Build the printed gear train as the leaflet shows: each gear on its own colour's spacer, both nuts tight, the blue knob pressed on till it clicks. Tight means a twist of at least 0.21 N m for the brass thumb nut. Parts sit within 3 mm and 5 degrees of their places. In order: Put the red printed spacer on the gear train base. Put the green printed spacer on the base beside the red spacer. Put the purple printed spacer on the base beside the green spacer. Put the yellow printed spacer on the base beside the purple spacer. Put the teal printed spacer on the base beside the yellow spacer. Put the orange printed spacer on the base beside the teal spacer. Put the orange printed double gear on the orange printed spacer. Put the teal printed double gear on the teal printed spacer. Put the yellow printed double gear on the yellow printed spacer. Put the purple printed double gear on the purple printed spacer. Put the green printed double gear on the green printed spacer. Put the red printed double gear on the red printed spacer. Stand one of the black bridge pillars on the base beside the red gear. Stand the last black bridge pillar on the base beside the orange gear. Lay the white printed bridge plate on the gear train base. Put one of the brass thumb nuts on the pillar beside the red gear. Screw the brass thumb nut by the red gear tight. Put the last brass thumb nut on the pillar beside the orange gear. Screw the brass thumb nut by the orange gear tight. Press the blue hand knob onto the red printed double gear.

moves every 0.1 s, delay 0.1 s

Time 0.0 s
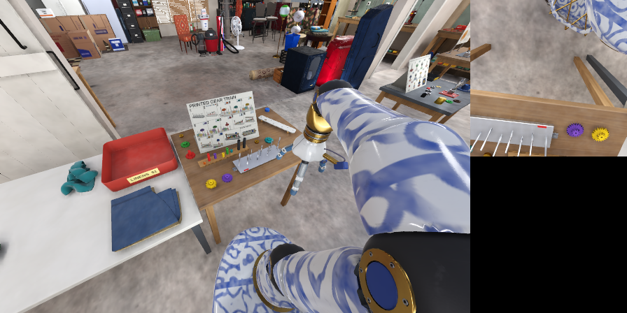C547 R558602331500600499401500488142t500418647i571541647m429541647e541531252

hold
R500497500
R500490500e500491500
R500482500e500482500
R500476500e500477500
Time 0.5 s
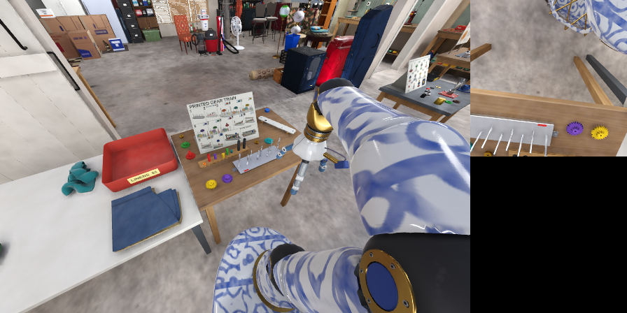C547 R558601331500600499401500488142t500418647i571541647m429541647e541533252

R500474500e500478500
R500476500e500479500
R500479500e500479500
R500485500e500479501
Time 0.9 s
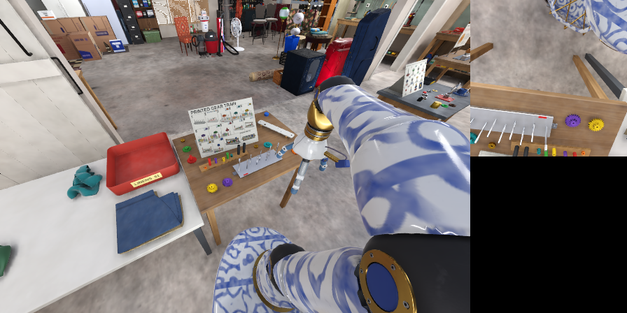C547 R558600331500600499401500488142t500418647i571541647m429541647e541532252

Re500486501
hold
hold
hold
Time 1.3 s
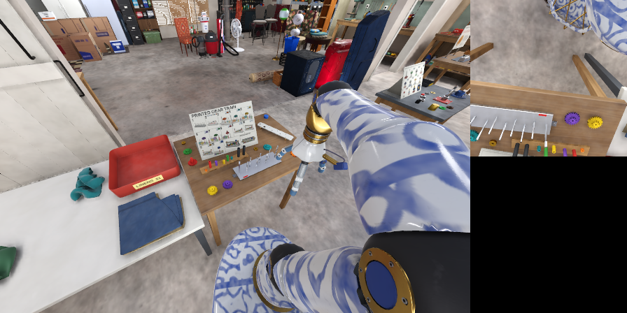C547 R558602331500600499401500488142t500418647i571541647m429541647e541531252

hold
hold
B504498504
B512494512
B521489521
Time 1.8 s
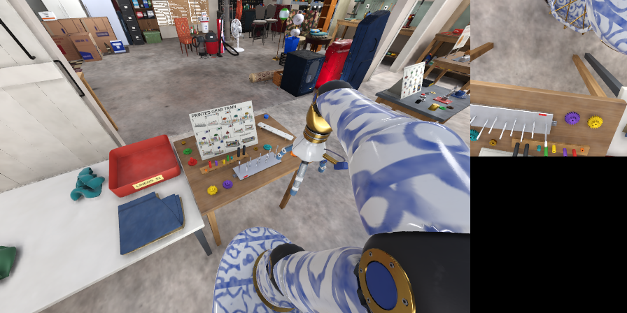C547 R558602331500600499401500488142t500418647i571541647m429541647e541531253

B528486528
B534483535
B540480541
B545478546
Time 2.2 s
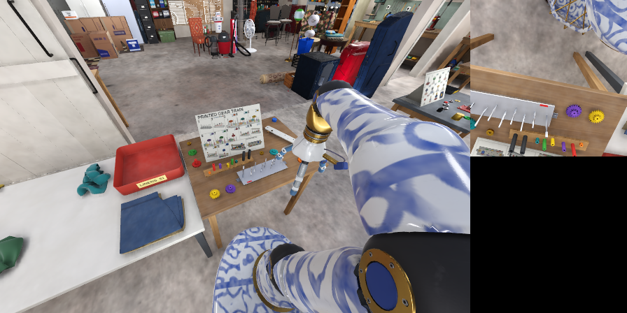C547 R558602331500600499401500488142t500418647i571541647m429541647e541531253

B547478547
B548477548
B546478547
B543479545
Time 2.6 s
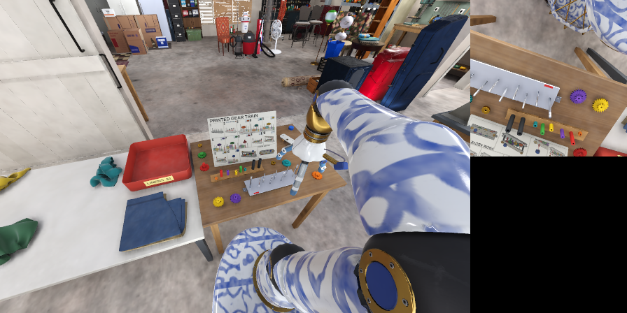C547 R558602331500600499401500488142t500418647i571541647m429541647e541531252

B539481539
B533483533
B526486527
B518491519
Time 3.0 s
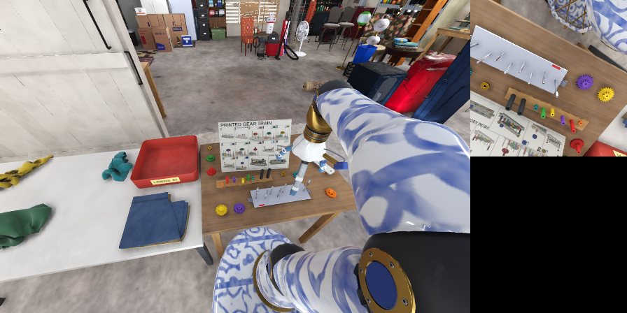C547 R558602331500600499401500488142t500418647i571541647m429541647e541531252

B510495510
hold
hold
hold
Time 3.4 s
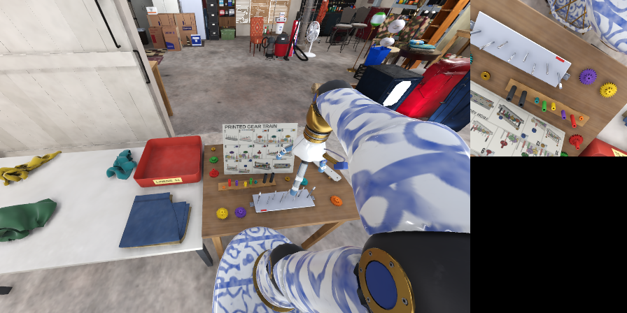C547 R558602331500600499401500488142t500418647i571541647m429541647e541531252

hold
R495506504500503500500t500503500i497499500m503499500
R488512508500507500500t500509500i492496500m508496500
R481520514500508500500t500512500i490494500m510494500
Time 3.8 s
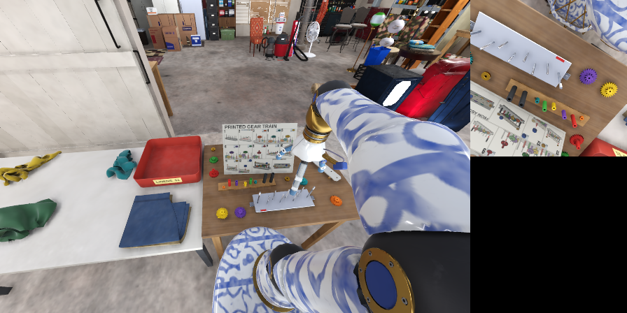C547 R557603332500600499401500490142t500419647i570540647m430540647e541531253

R476526517500508500500t500510500i491494500m509494500
R472531520500508500500t500507500i491495500m509495500
R470533522501508501500t500505500i491495500m509495500
R469533522501508501500t500505500i491495500m509495500
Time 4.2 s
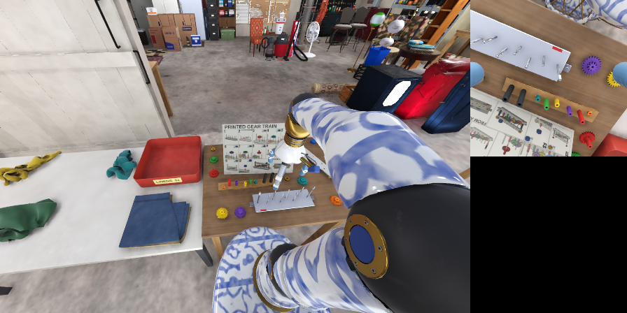C547 R547613339500600498400501502118t500433647i558533647m442533647e541530261

R469533521501508500500t500506500i491495500m509495500
R468534521501508500500t500507500i491494500m509495500
R468534522501508501500t500508500i491494500m510494500
R469534523501508501500t500508500i490494500m510494500
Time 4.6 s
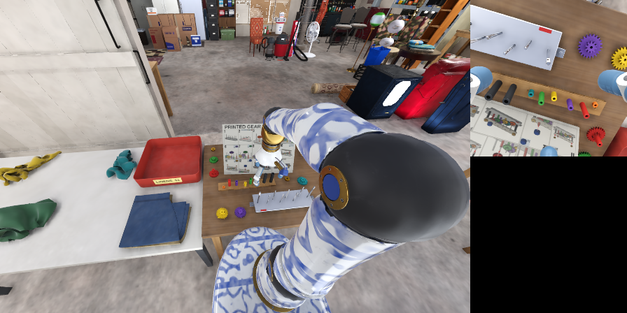C547 R534628347501600499401501514095t500440647i546527647m454527647e540530275

R469534523501508501500t500508500i490494500m510494500
R468534522501508501500t500508500i489494500m510494500
R468534522501508501500t500508500i489494500m511494500
R469534522501508500500t500511499i489494499m511493499
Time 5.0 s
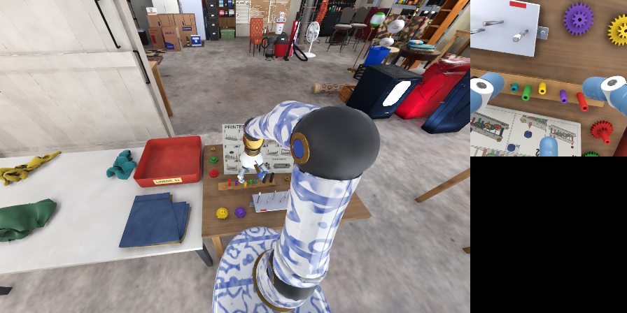C547 R521643357500600498403501525070t500450647i535520647m466520647e537534293

R469534522501508500500t500512499i490494499m510494499
R469534522501508501500t500512500i495497500m505497500
R470533522501508501500t500511500i496498500m504498500
R473530520501508501500t500511500
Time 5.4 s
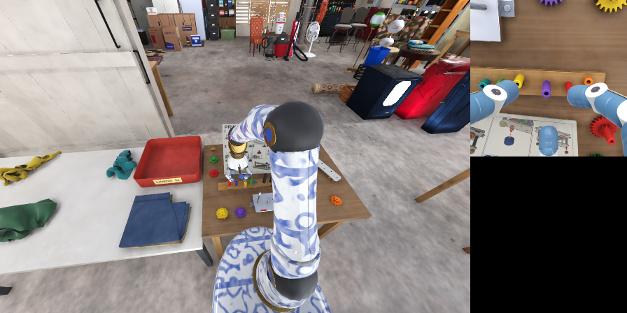C547 R507657366500600498407501537043t500465646i523513647m477513647e530542309

R477525517501508500500t500506498i490494496m510494496
R483518512501508500500t500501500i499500500m501500500
R489511508501508501500t500502499i498499499m502499499
R495505504501505501500t500511497i489494495m511494495
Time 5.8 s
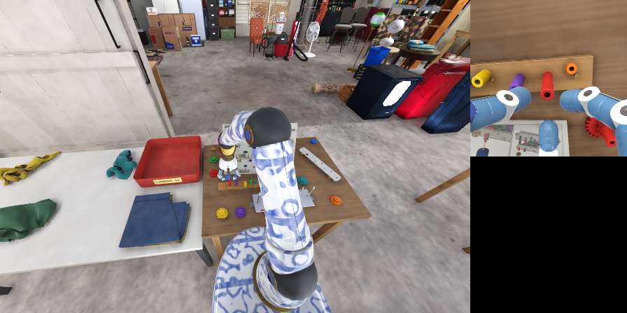C547 R498668373501600498412501547027t500474646i517510645m483510645e523551319

Rt500500501i503501501m497501501
R500500500501500500500t500499501i501500501m499500501
R500500500t500496502i508505503m492505503
hold
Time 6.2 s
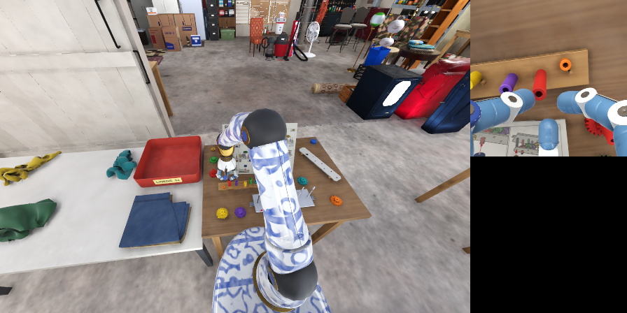C547 R496670374500600499414500551024t500477646i516509645m484509645e522552320

hold
hold
hold
hold
R503506499
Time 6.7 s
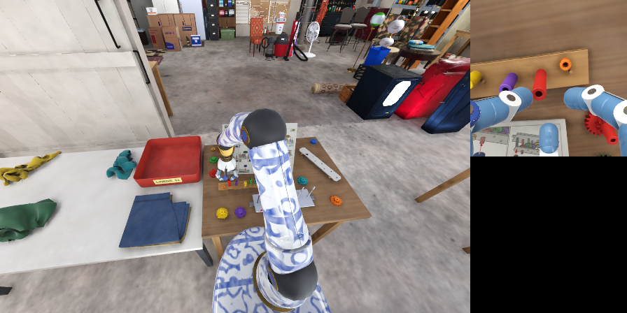C547 R496670374500600500414500551032t500476646i521512646m479512646e521552320

R506512499
R506517499
R504518499
R502516499
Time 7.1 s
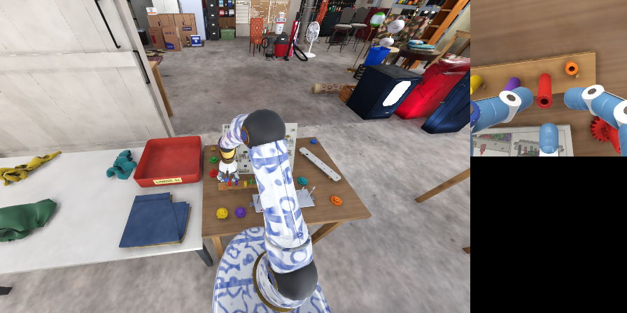C547 R498674374500600499414500551032t500476646i521512646m479512646e521553322

R501511499
hold
R500501500
hold
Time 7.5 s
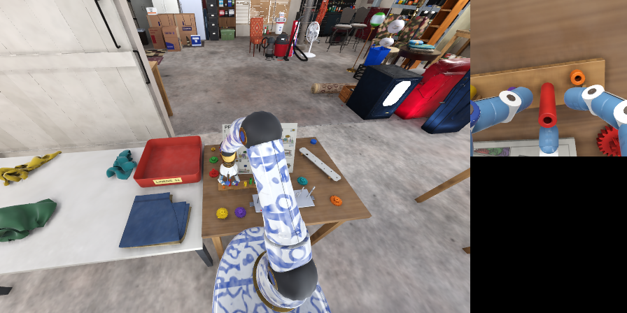C547 R498679373500600499414500551032t500476646i521512646m479512646e521556324

hold
Rt500505500i497498500m503498500
hold
Rt500505500i497498500m504498500
Rt500505500i496498500m504498500
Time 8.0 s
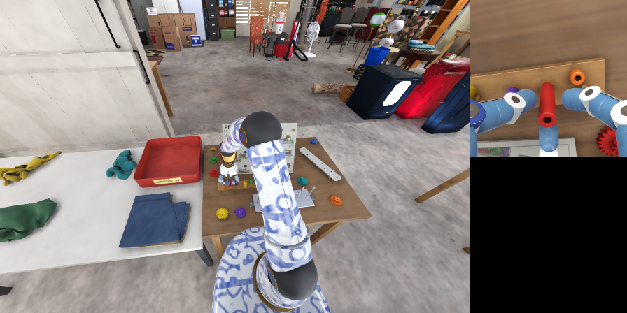C547 R498679373500600499414500551025t500480646i518511646m482511646e521556324

Rt500505500i497498500m504498500
Rt500505500i496498500m504498500
Rt500505500i496498500m504497500
Rt500505500i496498500m504497500
